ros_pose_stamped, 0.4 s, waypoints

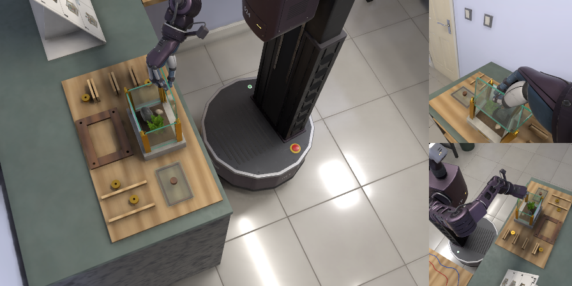R 458 104 1099, 9 46 -88, 99 3 12, 0, tips 13 34 104, 17 46 106, 4 44 104, -11 40 102, -23 41 91. Base. Camera 690 669 2066, -23 -34 -91, -85 52 2
pose: {position: {x: 0.4584, y: 0.1038, z: 1.0990}, orientation: {x: -0.665, y: -0.707, z: -0.205, w: 0.125}}
gripper: {position: 0.0000}
thumb: {thumb_x: 0.0131, thumb_y: 0.0337, thumb_z: 0.1045}
index: {index_x: 0.0174, index_y: 0.0461, index_z: 0.1060}
middle: {middle_x: 0.0038, middle_y: 0.0445, middle_z: 0.1045}
ring: {ring_x: -0.0111, ring_y: 0.0399, ring_z: 0.1021}
little: {little_x: -0.0234, little_y: 0.0415, little_z: 0.0913}
base: {forward: 0.0000, left: 0.0000, turn_left: 0.000}

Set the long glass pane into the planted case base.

pose: {position: {x: 0.4581, y: 0.1044, z: 1.0541}, orientation: {x: -0.662, y: -0.710, z: -0.204, w: 0.127}}
thumb: {thumb_x: 0.0132, thumb_y: 0.0440, thumb_z: 0.1006}
index: {index_x: 0.0170, index_y: 0.0384, index_z: 0.1032}
middle: {middle_x: 0.0038, middle_y: 0.0445, middle_z: 0.1042}
ring: {ring_x: -0.0104, ring_y: 0.0376, ring_z: 0.1009}
little: {little_x: -0.0233, little_y: 0.0419, little_z: 0.0917}
